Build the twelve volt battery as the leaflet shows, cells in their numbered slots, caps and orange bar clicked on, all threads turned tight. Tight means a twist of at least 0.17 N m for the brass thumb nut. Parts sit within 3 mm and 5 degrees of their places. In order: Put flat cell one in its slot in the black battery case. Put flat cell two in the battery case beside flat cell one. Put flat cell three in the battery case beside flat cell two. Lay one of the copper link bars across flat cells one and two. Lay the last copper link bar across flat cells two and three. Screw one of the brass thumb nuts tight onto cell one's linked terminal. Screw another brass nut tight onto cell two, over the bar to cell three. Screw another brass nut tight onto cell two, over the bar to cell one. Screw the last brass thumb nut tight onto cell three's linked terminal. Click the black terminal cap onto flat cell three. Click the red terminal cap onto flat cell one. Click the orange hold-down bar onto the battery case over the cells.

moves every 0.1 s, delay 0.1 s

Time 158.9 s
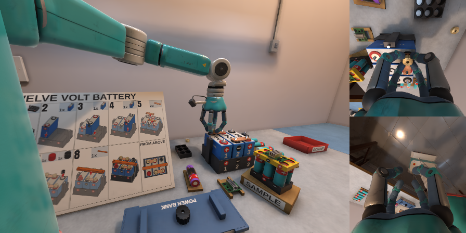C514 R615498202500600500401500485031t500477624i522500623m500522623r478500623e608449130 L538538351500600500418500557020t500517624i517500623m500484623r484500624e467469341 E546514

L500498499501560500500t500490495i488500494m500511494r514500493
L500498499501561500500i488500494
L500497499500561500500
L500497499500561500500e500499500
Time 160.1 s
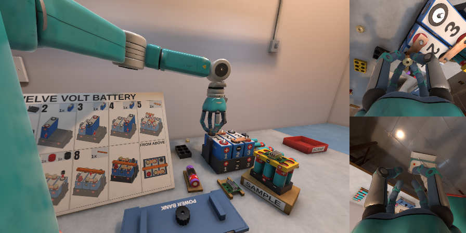C514 R615498202500600500401500485031t500477624i522500623m500522623r478500623e608449130 L538539351500600500599500490017t500515623i516500622m500485622r485500623e466473341 E546514

L500497499500561499500
L500497499500561499500
L500497499500561500500
L500497499501560500500e501499500
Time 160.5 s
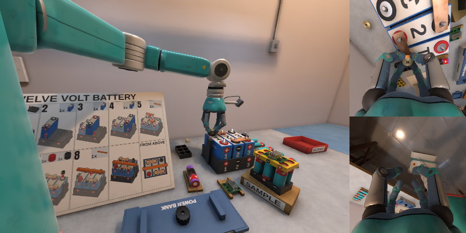C514 R615498202500600500401500485031t500477624i522500623m500522623r478500623e608449130 L538539351500600500554500416017t500515623i516500622m500485622r485500623e466474341 E546514

L500497499500560500500t500490495i487501494m501511495r514501493
L500497499500561500500t500489494i485501492m501513493r516501491
L500497499500561500500t500491495i488501494m501510495r513501493
L499497499500561500500t500490495i487501493m501512494r515501492
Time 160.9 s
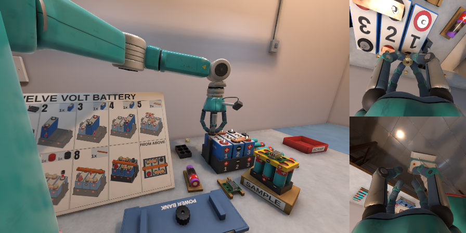C514 R615498202500600500401500485031t500477624i522500623m500522623r478500623e608449130 L538538351500600500479500402017t500515623i515500622m500485622r485500623e466474341 E546514

L499497499500561500500t500491495i489501494m501510495r513501493
L500497499501557500500t500490495i487501493m501512494r515501492
L500497499501536500500t500491495i489501494m501510495r513501493
L500497499500514500500i489501494m501510495r513501493
